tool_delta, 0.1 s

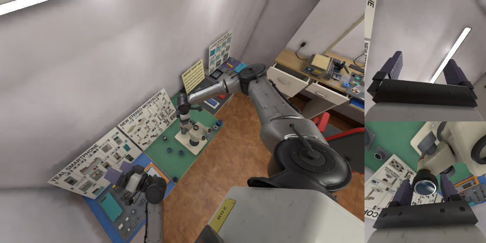R 7 702 382, 0 100 0, 32 0 -95, 63. L -255 514 50, -90 -16 41, -1 -93 -37, 94. Base. Camera 971, 0 89 46, 100 0 0

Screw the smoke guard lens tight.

R500500498 L500500500 B500500500
